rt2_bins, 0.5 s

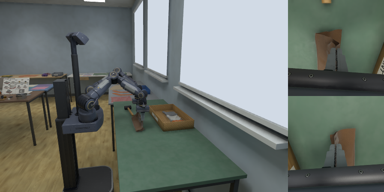R 523 -180 110, 0 0 -100, -100 -1 0, 2. L 520 72 108, -1 0 -100, 100 2 -1, 2. Base. Camera 260 -1587 688, 19 95 -25, 98 -19 0

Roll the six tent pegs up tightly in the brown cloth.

0 152 128 117 129 132 128 255 152 128 117 128 132 128 255 128 128 128
